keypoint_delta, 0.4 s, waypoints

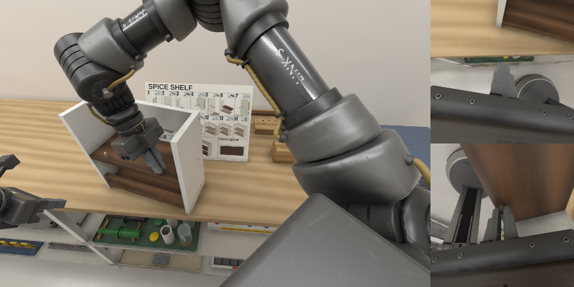R -149 368 314, 32 94 -14, 40 0 92, 6. L -408 431 244, 17 85 50, 95 0 -32, 0. Base. Head -38 42. Camera 560, 0 67 74, 100 0 0

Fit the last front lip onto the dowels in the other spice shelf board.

R500500501493499484505500513 L498499499505500499497500502 B500500500 E500500
